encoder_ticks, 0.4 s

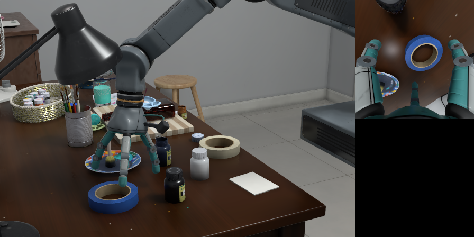R joints -73 62 68 0 51 -50, 216 644 64, -11 17 -98, -17 97 19, 142, tips 0 -82 147, 71 41 147, -71 41 147. Torso joints 512. Camera -804 921 544, 88 -35 -32, -38 -92 -3
1219,2748,2820,2048,2629,1479,142,0,-82,147,71,41,147,-71,41,147,512

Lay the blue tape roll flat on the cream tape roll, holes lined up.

1215,2756,2806,2035,2637,1489,142,0,-82,147,71,41,147,-71,41,147,512
